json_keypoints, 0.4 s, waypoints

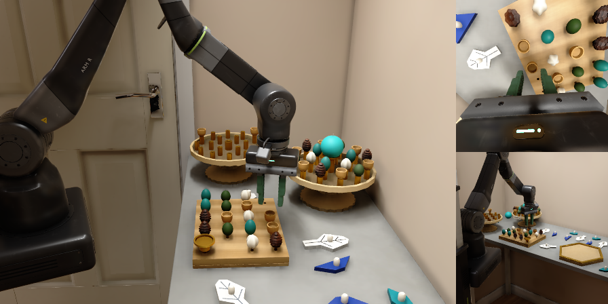R 561 -176 90, 0 0 -100, -81 59 0, 33. Base. Camera 149 -915 559, 35 85 -39, 92 -39 -1
{"arm": {"points": [561.1, -175.9, 210.4, 582.6, -191.3, 90.3, 539.5, -159.8, 90.4]}, "base": [0.0, 0.0, 0.000]}

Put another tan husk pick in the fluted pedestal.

{"arm": {"points": [560.8, -175.3, 172.4, 582.5, -191.3, 52.5, 539.5, -159.8, 52.3]}}
